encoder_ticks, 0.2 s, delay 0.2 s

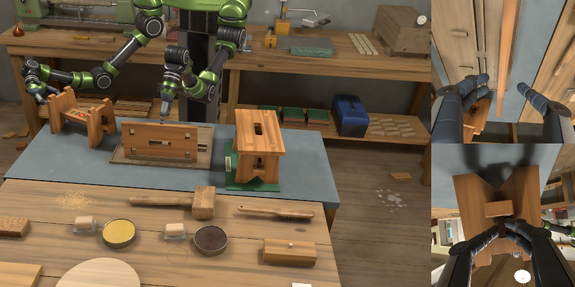R joints 42 43 72 70 -90 -165, 638 -432 995, 13 92 -36, -99 15 4, 5, tips 0 -13 144, 12 9 146, -12 10 146. L joints -6 62 82 -4 -102 -159, 743 129 1098, 5 -19 -98, 97 22 0, 47, tips 0 33 145, 12 -32 146, -12 -32 146. Torso joints 470. Base. Camera 1951 661 1882, -80 -21 -57, -28 96 4
2521,2542,2873,2850,1023,166,5,0,-13,144,12,9,146,-12,10,146,1978,2748,2979,2004,891,239,47,0,33,145,12,-32,146,-12,-32,146,470,0,0,2048

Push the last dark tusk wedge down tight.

2519,2538,2867,2849,1029,157,0,0,11,132,12,-14,133,-12,-12,134,1978,2749,2976,2004,892,239,47,0,33,145,12,-32,146,-12,-31,146,470,0,0,2048
